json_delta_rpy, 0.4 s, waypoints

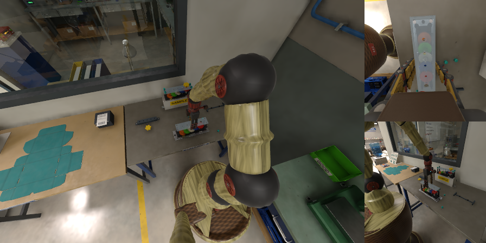R 469 -42 130, 0 0 -100, 100 -4 0, 57. Base. Camera 42 171 891, 51 -17 -84, -31 -95 0

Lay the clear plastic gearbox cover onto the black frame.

{"arm": {"position": {"x": -0.1, "y": 0.0, "z": -5.9}, "rotation": {"roll": 0.3, "pitch": 0.0, "yaw": 0.0}, "grip": 0.36}, "base": {"forward": 0.2, "left": 0.1, "turn_left": 0.0}}
